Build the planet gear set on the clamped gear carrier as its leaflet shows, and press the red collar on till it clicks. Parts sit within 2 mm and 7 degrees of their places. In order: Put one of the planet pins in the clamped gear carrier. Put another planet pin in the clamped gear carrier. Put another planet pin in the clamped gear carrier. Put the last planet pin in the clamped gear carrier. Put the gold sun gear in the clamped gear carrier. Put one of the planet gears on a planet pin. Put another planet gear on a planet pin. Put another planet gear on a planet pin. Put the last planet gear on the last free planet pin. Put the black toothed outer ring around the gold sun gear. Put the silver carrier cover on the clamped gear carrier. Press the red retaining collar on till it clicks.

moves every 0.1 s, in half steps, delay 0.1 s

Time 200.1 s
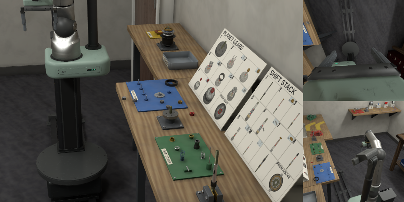C527 R393649692500600500403500477110e396584782

hold
B505500500
B517500500
B532500500
B545500500
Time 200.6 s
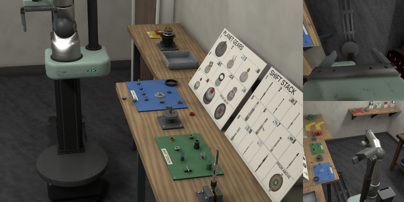C527 R394649687500600500403500477110e397584779

B552500499
B553500499
B548500500
B537500500
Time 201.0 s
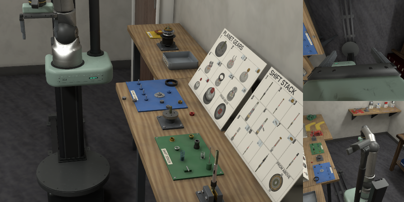C527 R399649664500600500403500477110e401584757

B522500500
B507500500
B500500500
B500500500
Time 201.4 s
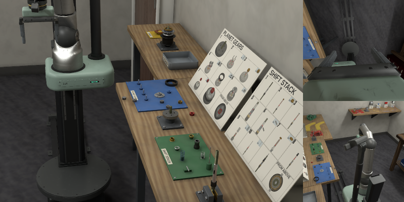C527 R401649656500600500403500477110e404584746

B502500500
B503500500
B505500500
B506500500
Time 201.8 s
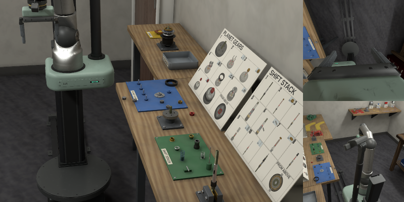C527 R401649656500600500403500477110e404584746

B506500500
B507500500
B508500500
B508500500
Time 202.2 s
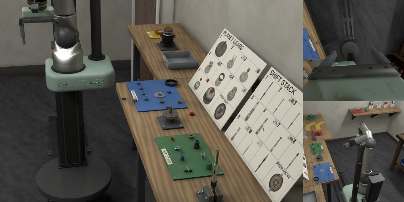C527 R402649653500600500403500477110e405584743

B508500500
B509500500
B509500500
B510500500
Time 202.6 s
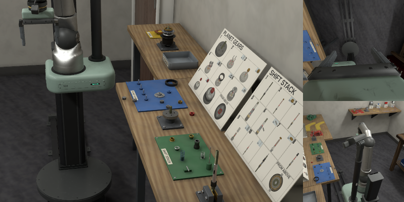C527 R403649649500600500403500477110e406584740

B510500500
B510500500
B510500500
B511500500
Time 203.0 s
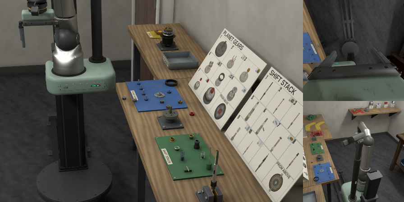C527 R404649645500600500403500477110e407584735

B511500500
B510500499
B510500499
B510500500
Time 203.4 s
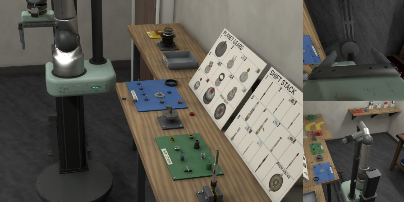C527 R404649640500600500403500478110e408584731

B509500500
B509500500
B509500500
B508500500
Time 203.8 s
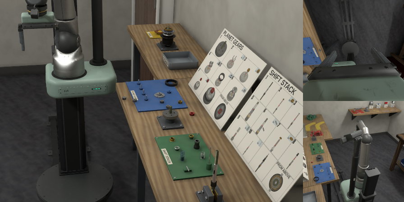C527 R405649636500600500403500478110e408584727

B507500500
B507500500
B506500500
B505500500
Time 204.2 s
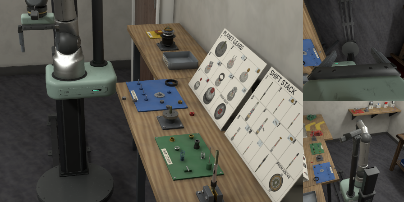C527 R406649633500600500403500478110e409584723

B504501500
B504501500
hold
B502499500
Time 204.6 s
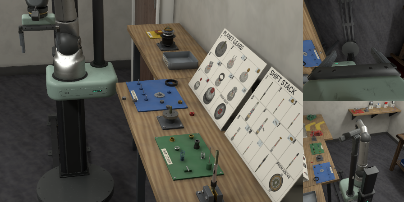C527 R407649631500600500403500478110e410584721

hold
hold
hold
hold
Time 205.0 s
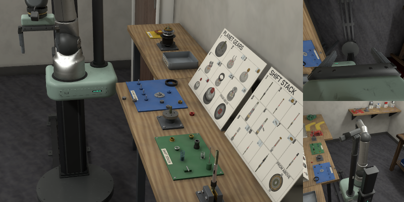C527 R407649631500600500403500478110e410584721

hold
hold
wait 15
R523506508500494500460
R548512518500488500460
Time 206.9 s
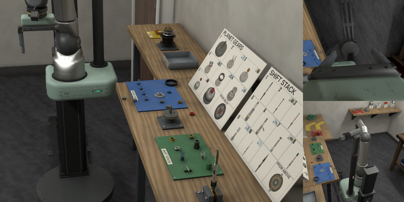C527 R407649631500600500403500477110e410584721

R572518529500478500460
R588524534500470500460
R600526537500462500460
R606526539500456500486
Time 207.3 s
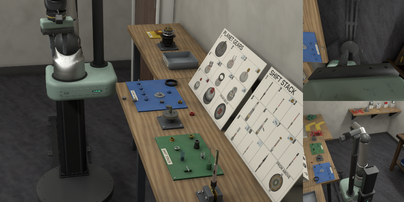C527 R425654637500600500409500459022e412583726

R606528539500452500500
R605528541501448498500
R605528541501446498500
R606528539500444500500
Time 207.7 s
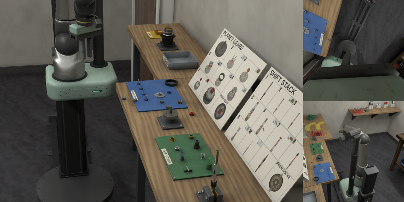C527 R448660646500600500431500427019e415583728

R606528539500444500500
R605528541501444498500
R605528541501444498500
R606528539500446500500
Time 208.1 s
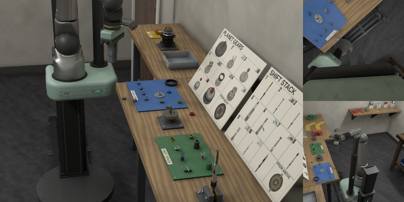C527 R472667656499600500469500405019e418584725

R606528539500450500500
R606526539499454497500
R602526539499462497500
R594524536500468500500
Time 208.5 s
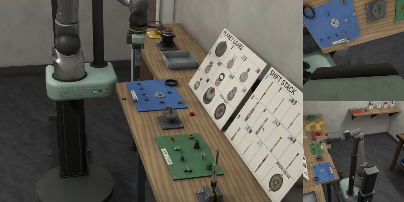C527 R496673664500600500506500400019e424586715

R577520529500476500500
R555516522501484498500
R528508512
hold
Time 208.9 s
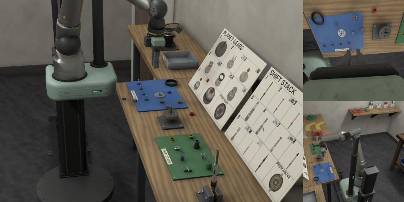C527 R511677670500600500523501403019e433590707

hold
hold
hold
R491522506
R482548512
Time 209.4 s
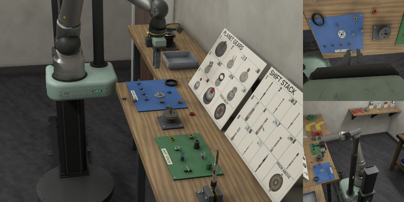C527 R511677670500600500522500403019e433590706

R476570515500498500500
R469588518
R469594518
R473590518
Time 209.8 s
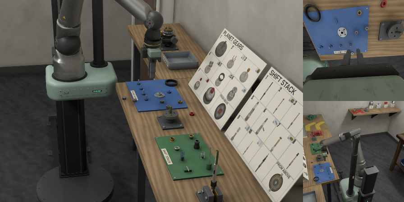C527 R506692674500600500523500403019e433590705

R482570512
R491548506
R496526502
hold
